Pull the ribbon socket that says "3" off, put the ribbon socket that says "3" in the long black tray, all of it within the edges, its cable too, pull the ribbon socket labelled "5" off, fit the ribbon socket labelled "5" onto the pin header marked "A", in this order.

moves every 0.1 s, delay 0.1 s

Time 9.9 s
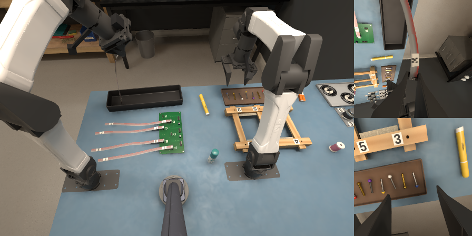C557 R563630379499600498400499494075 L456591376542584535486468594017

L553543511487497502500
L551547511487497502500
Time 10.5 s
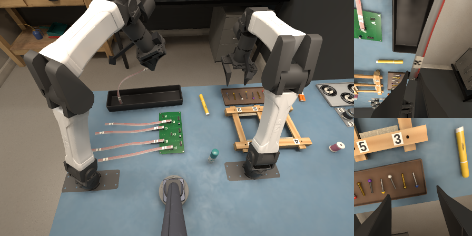C557 R563630379499600498400499494075 L478612380538591517487488598017

L537564510492497504500
L536565511493498504500
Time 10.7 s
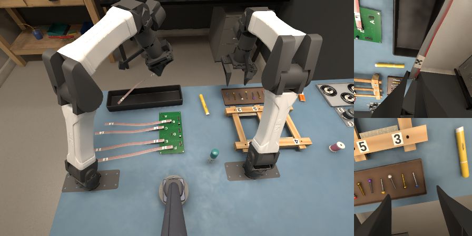C557 R563630379499600498400499494075 L483620381537592513487492599017

L530568509494498504500
L524569508495498504500
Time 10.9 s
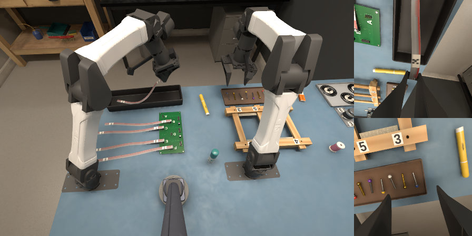C557 R563630379499600498400499494075 L488630381534594508487497599017

L518565507497498503500
L513561504
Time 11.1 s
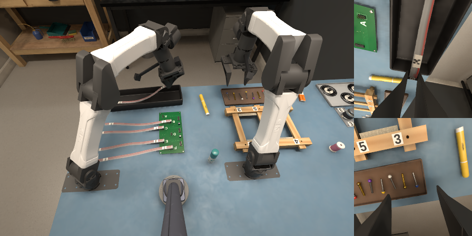C557 R563630379499600498400499494075 L491639382532594505486499599017

L509554503
L507544503500499501500
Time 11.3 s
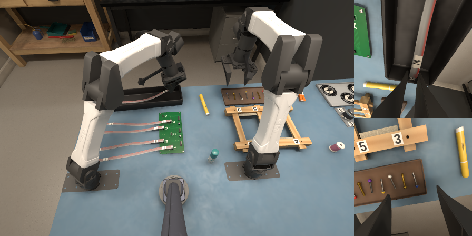C557 R563630379499600498400499494075 L493647382531595504486501599017

L507533504
L506525505501499500500
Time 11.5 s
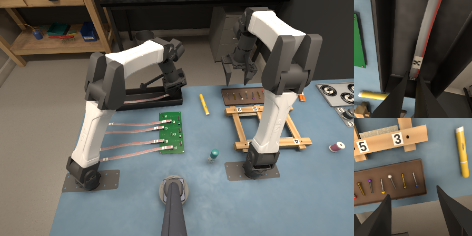C557 R563630379499600498400499494075 L493652382531595503486502599017

L505520503
hold
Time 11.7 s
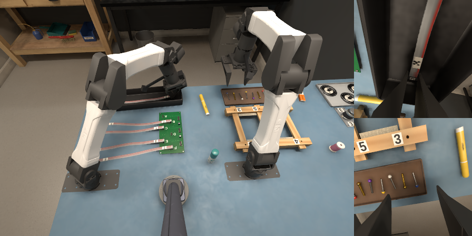C557 R563630379499600498400499494075 L494654383531595504485500599017

hold
hold
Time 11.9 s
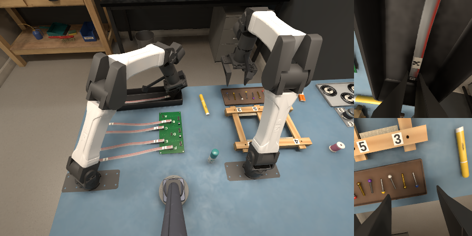C557 R563630379499600498400499494075 L494654383532595505485500599017

R500500500500500500460 L500514497498500502510
R500500500500500500460
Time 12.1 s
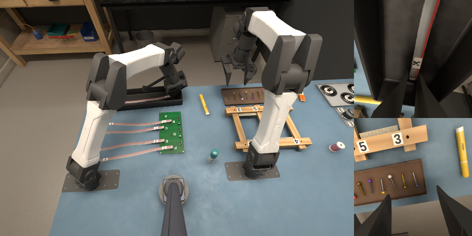C557 R563630379499600498400499494075 L494654383532595505485500599018

R500500500500500500460
R500500500500500500479
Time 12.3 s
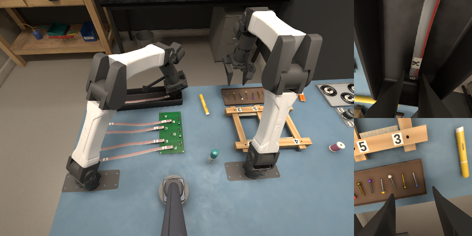C557 R563630379499600498400499494040 L494654383532595505485500599027

hold
hold
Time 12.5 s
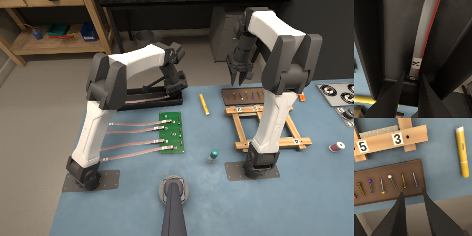C557 R563630379499600498400499494030 L494654383532595505485500599027

R499500499500499500500 L500511497499500502500
R491499496502494502500 L502495500501500501500
R482498492504488504500 L503477502503500499500
R472498487506482506500 L503461501
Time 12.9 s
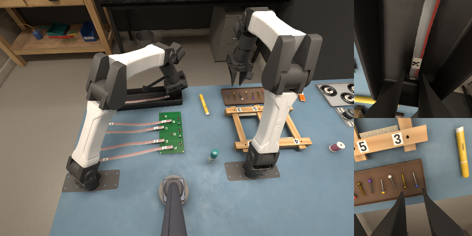C557 R563631379499600498400499492030 L494654383532595505485499599027

R463496485509477508500 L502447501504500498500
R459495486511474510500 L491441498503500497500
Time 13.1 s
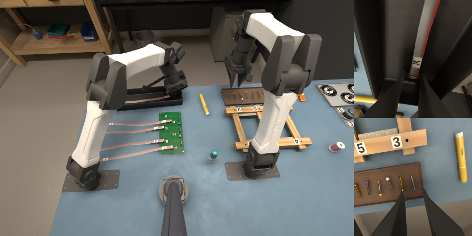C557 R559632376498600498401497485030 L495651384532594506485499599027

R459496487511473510500 L476445492
R460498488511473510500 L459454488
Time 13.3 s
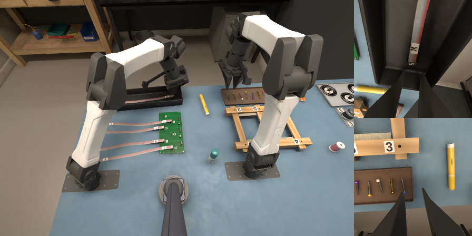C557 R553631373494600501404494473030 L495645385534594508485497599027

R460500488510473510500 L449464489501501498500
R459500487510472510500 L439477488
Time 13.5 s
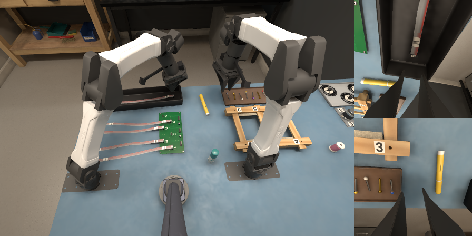C557 R548631370490599503408492461030 L490638383535593509485496599027

R459500487510472511500 L437487487
R459499486510472511500 L441492488
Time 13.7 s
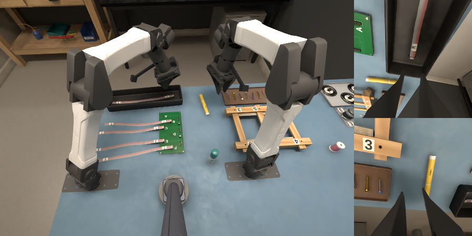C557 R542632368486599505414490449030 L480635382534594508483497599027

R460499486510472511500 L445492489502503499500
R460499486510473511500 L446490488502504498500
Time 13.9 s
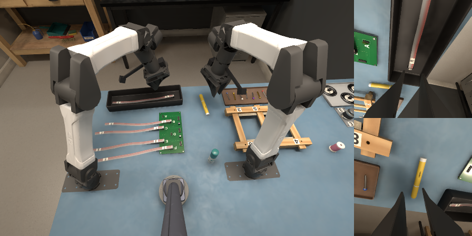C557 R536632365481598506422489438030 L470635379533594507482499598027

R460499486510473511500 L445489486501504498500
R459499486510473511500 L444489486501504498500
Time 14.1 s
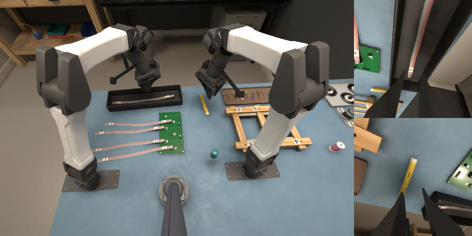C557 R531632362476597506431488429030 L462635377532594506482499598027

R459500486510472511500 L443490485
R460502486510472511500 L444492483500504499500
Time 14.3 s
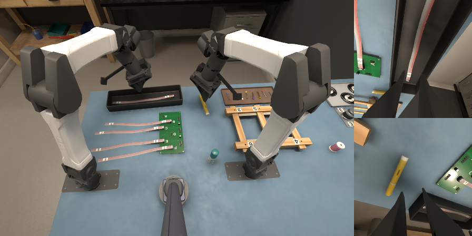C557 R526633360472596507441488420030 L453634376533594507482499598027

R460504486509472511500 L444492482
R461506486509472511500 L445492482
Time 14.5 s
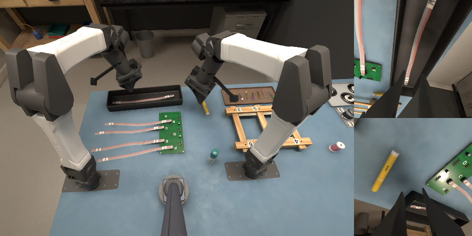C557 R520633357467594506452489413030 L444633374532594507482499598027

R461508487509472511500 L445492482500504499500
R461516486508472510500 L447493482
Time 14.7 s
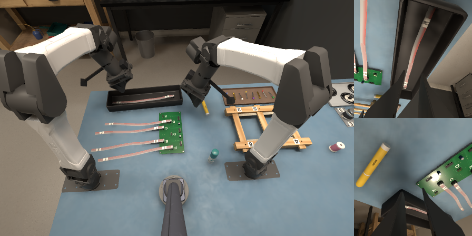C557 R515635355463593504464490407030 L435632373532594507481499598027

R462523485507472509500 L450493483
R463525486506472509500 L457491487501505499500
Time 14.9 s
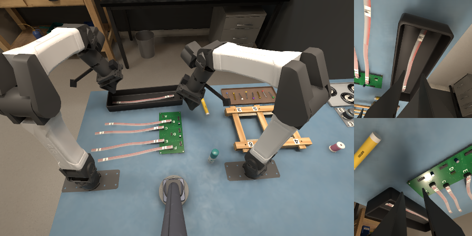C557 R510637352460592502476491403030 L427632371532594508481499598027

R464525487506473509500 L465488492502505499500
R468523490506476508500 L475488494
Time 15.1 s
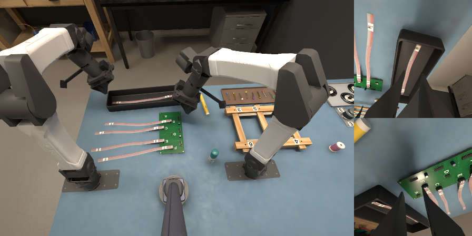C557 R506640349457590499489493401030 L419632370532595507481499598027

R474519492505480507500 L485487497503505499500
R482514495 L492487500
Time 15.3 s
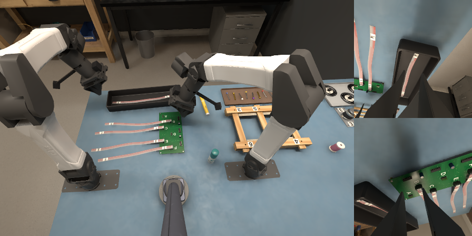C557 R501643347454589496500496400030 L415631368532595506482500598027

R488509498
R493507499501495503500 L500490501
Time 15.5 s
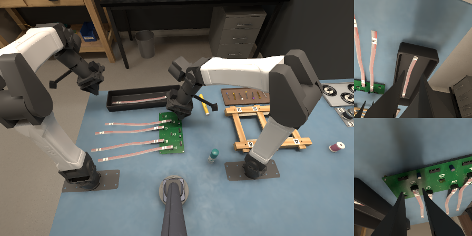C557 R499644347453588495506498400030 L414631368532595506484499599027

hold
hold
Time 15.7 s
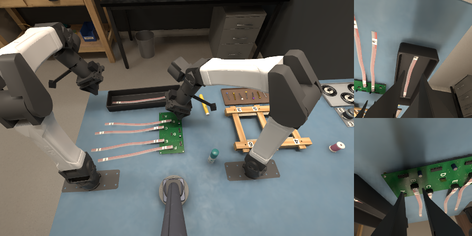C557 R498644347451587495508499400030 L414631368532595506485499599027

R498507497
R497506498
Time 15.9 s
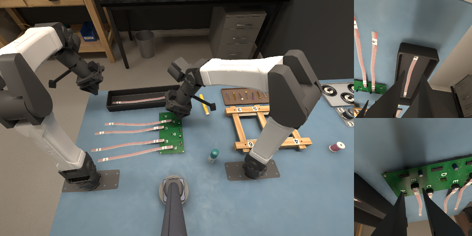C557 R498644347451587495508499400030 L414631368532595506485499599027

R489505499500500501500
R480506500501502502500
R475512497
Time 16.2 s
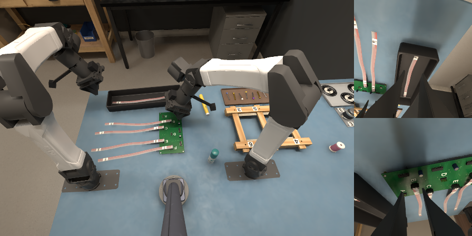C557 R498645347451587495508499400030 L414631368532595506485499599027

R475518495500503502500
R481522498
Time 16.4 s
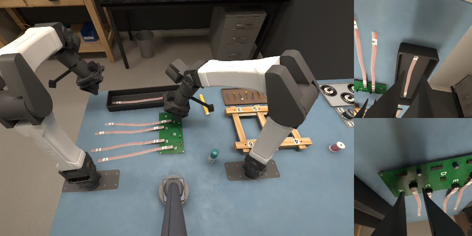C557 R494646346450587495509499400030 L414631368532595506485499599027

R488524500
R494526500
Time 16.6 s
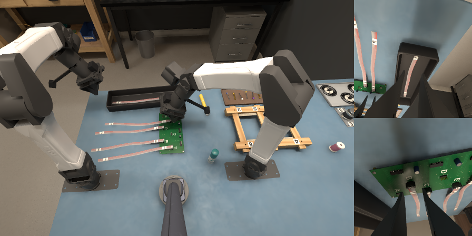C557 R491648345449586495508499400030 L414631368532595506485499599027

R498524500
R498519500
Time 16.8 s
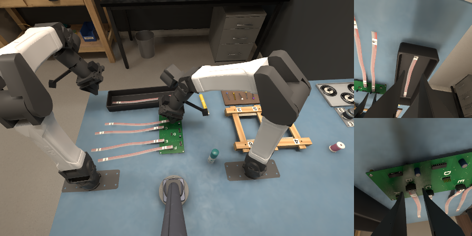C557 R491651345449586496507499400030 L414631368532595506485499599027

hold
hold
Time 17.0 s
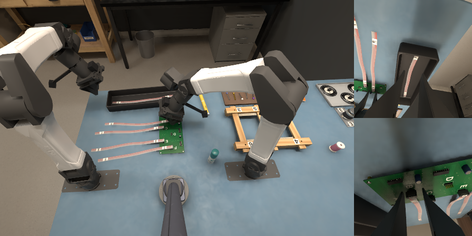C557 R491653345449586496507499400030 L414631368532595506485499599027

hold
R494503503502501501500
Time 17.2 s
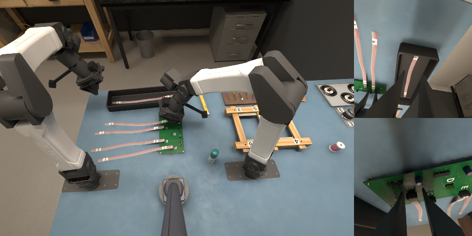C557 R491653345449586496506499400030 L414631368532595506485499599027

R491498506503501502500
R490498507
hold
hold
R489497507504499503500
R489497508504498503500
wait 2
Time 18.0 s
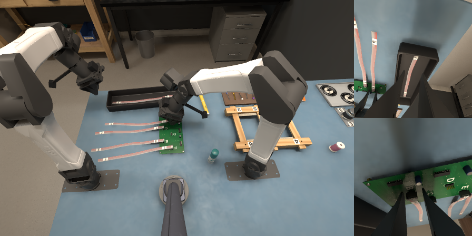C557 R490653345449586496506499400030 L414631368532595506485499599027

hold
R489497507504498503500
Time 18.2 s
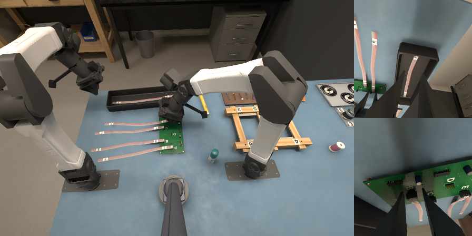C557 R490653346449586497506500400030 L414631368532595506485499599027

R490497506
hold
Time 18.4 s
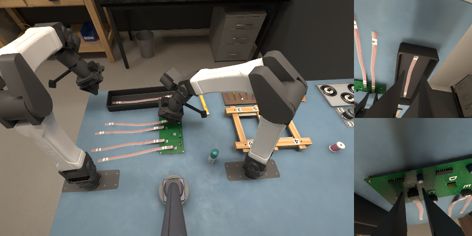C557 R490653346448585497506501400030 L414631368532595506485499599027

hold
hold
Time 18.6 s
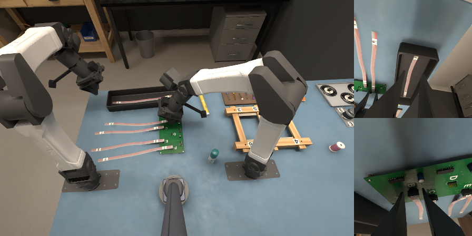C557 R489652346448585497507501400030 L414631368532595506485499599027

R492498505503499501470
hold
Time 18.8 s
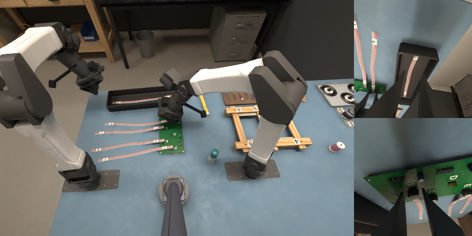C557 R489652346448585497507501400022 L414631368532595506485499599027

hold
hold
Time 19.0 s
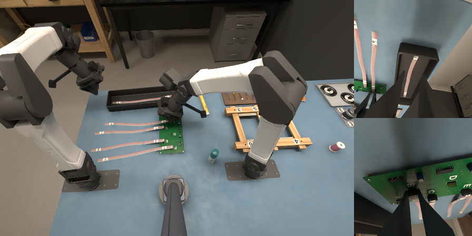C557 R489652346448585498507501400017 L414631368532595506485499599027

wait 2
R494486505503499502500
R495474504503499503500
R495465504
R495458504
R491459506502499502500
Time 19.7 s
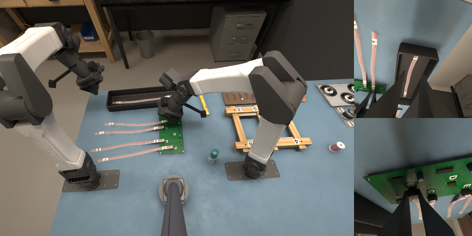C557 R489651346448586497507501400017 L414631368532595506485499599027

R486466510501499501500
R481482514499499498500
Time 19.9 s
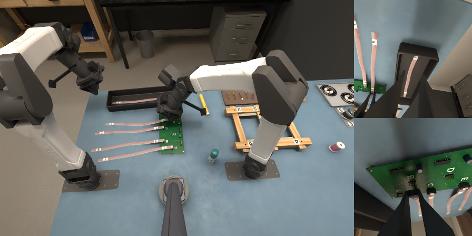C557 R487645347447585499507503400017 L414631368532595506485499599027

R478498516
R478513516497499495500
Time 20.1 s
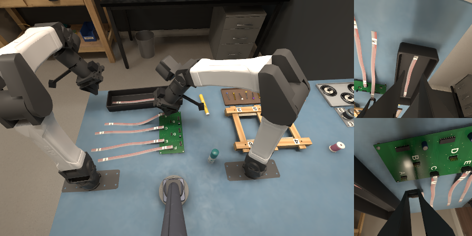C557 R484640350445584500507504400017 L414630368532595506485499599027

R484521512498499496500
R494525503498499496500
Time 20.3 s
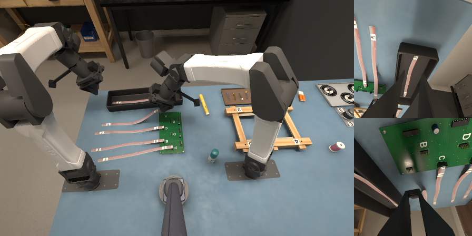C557 R480642353446584499507503400017 L414630368532595506485499599027

R501525498498499497500
R501519498
